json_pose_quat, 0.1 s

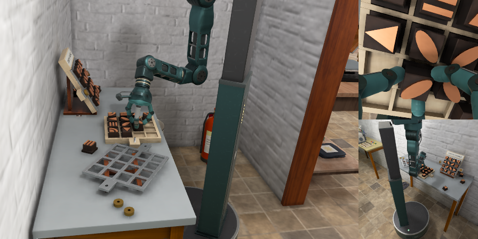R 223 254 52, 8 -2 -100, 28 -96 4, 38, tips 0 -27 152, 24 14 151, -24 14 151. Base. Camera -288 1398 637, 25 -88 -41, -94 -32 9
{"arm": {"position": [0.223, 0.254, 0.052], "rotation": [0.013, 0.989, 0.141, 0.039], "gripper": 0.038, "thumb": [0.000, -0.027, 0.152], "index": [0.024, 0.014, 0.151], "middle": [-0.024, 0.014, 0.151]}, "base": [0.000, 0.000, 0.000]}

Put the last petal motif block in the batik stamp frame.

{"arm": {"position": [0.223, 0.254, 0.044], "gripper": 0.022, "thumb": [0.000, -0.022, 0.150], "index": [0.013, 0.010, 0.147], "middle": [-0.014, 0.012, 0.148]}}
